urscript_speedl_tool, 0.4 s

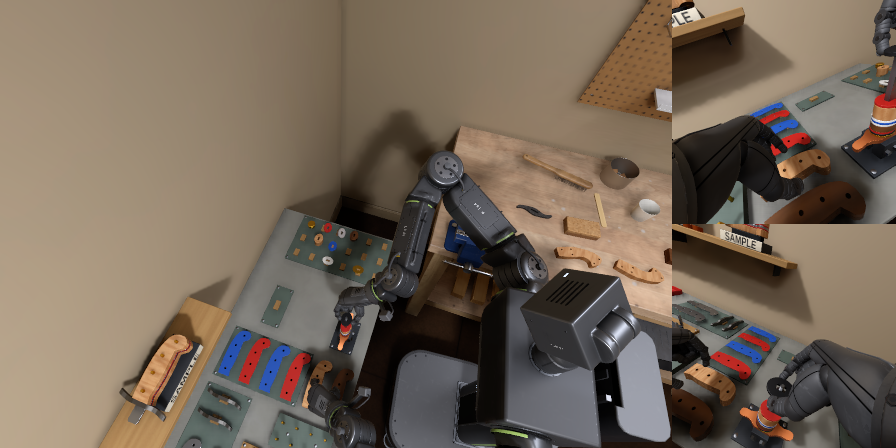R 20 955 278, -16 91 -39, -94 -2 33, 13, tips 13 21 104, 13 57 105, 5 37 53, -9 36 47, -19 35 43. L -35 1039 127, 10 92 39, 93 5 -37, 24, tips 13 -14 104, 13 -64 106, 6 -36 62, -8 -34 55, -18 -33 50. Base. Camera 1122, -1 86 51, 100 1 0

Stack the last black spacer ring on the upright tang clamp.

speedl(in_tool([-0.041, -0.004, 0.091, 0.00, 0.00, 0.00]), a=5) # right
rq_move(254) # right
set_thumb([0.000, 0.000, 0.000]) # right
set_index([0.000, 0.000, 0.000]) # right
set_middle([0.000, 0.000, 0.000]) # right
set_ring([0.000, 0.000, 0.000]) # right
set_little([0.000, 0.000, 0.000]) # right
speedl(in_tool([0.000, 0.000, 0.000, 0.00, 0.00, 0.00]), a=5) # left
rq_move(180) # left
set_thumb([0.000, 0.000, 0.000]) # left
set_index([0.000, 0.000, 0.000]) # left
set_middle([0.000, 0.000, 0.000]) # left
set_ring([0.000, 0.000, 0.000]) # left
set_little([0.000, 0.000, 0.000]) # left
set_base([0.000, 0.000, 0.000])
